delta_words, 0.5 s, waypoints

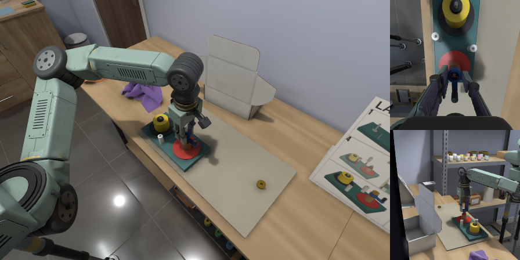R -49 511 403, -7 99 7, 70 0 71, 30. Base. Camera 629, -3 77 63, 100 4 0

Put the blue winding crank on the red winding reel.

R left 3 down 3 away 3 tipaway 0 close 30 B500500500
